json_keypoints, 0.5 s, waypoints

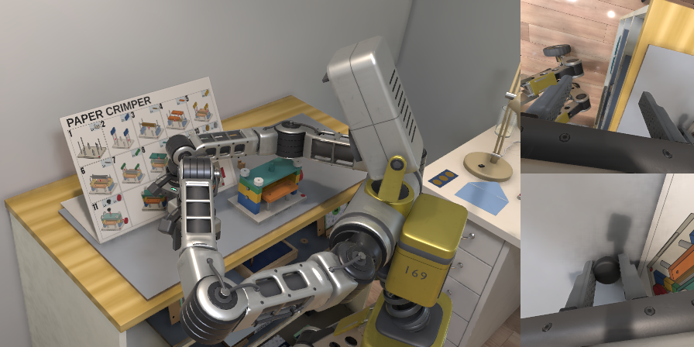R 542 15 29, 0 0 -100, 100 1 0, 29. L 359 254 170, 0 0 -100, 94 -33 0, 86. Base. Camera -96 1053 1016, 31 -77 -56, -89 -44 10
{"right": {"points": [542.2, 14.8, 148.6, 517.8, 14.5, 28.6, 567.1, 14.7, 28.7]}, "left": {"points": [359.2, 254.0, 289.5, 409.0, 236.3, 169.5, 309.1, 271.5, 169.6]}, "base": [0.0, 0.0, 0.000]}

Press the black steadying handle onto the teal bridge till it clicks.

{"right": {"points": [455.1, -106.9, 274.6, 445.4, -107.1, 154.5, 465.4, -107.0, 154.6]}, "left": {"points": [359.1, 254.0, 289.6, 408.9, 236.3, 169.6, 309.0, 271.5, 169.7]}, "base": [-0.1, 0.0, 0.000]}
